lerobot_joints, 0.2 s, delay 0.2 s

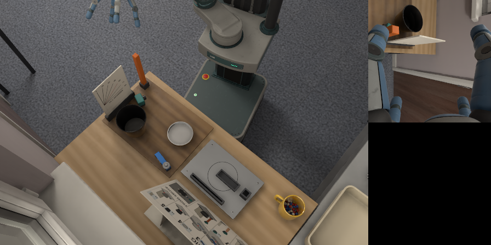R joints 117 -49 7 93 -74 35 50, 367 -353 389, 78 19 -60, 48 -80 37, 160, tips 0 -93 158, 94 0 157, 0 93 158, -93 0 158. Torso joints 587. Base. Camera 1021 345 1405, -34 -23 -91, -46 89 -5
{"j1.pos": 117.1, "j2.pos": -49.1, "j3.pos": 7.2, "j4.pos": 93.3, "j5.pos": -73.9, "j6.pos": 34.8, "j7.pos": 49.7, "grip.pos": 100, "thumb_x.pos": 0.0, "thumb_y.pos": -93.3, "thumb_z.pos": 157.5, "index_x.pos": 93.6, "index_y.pos": 0.0, "index_z.pos": 157.4, "middle_x.pos": 0.0, "middle_y.pos": 93.1, "middle_z.pos": 157.6, "ring_x.pos": -93.1, "ring_y.pos": 0.0, "ring_z.pos": 157.6, "t1.pos": 586.8, "forward.pos": 0.0, "left.pos": 0.0, "turn_left.pos": 0.0}

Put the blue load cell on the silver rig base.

{"j1.pos": 99.5, "j2.pos": -41.0, "j3.pos": 6.2, "j4.pos": 90.9, "j5.pos": -63.3, "j6.pos": 42.1, "j7.pos": 30.1, "grip.pos": 100, "thumb_x.pos": 0.0, "thumb_y.pos": -93.3, "thumb_z.pos": 157.6, "index_x.pos": 93.6, "index_y.pos": 0.0, "index_z.pos": 157.4, "middle_x.pos": 0.0, "middle_y.pos": 93.1, "middle_z.pos": 157.6, "ring_x.pos": -93.1, "ring_y.pos": 0.0, "ring_z.pos": 157.6, "t1.pos": 587.8, "forward.pos": 0.0, "left.pos": 0.0, "turn_left.pos": 0.0}
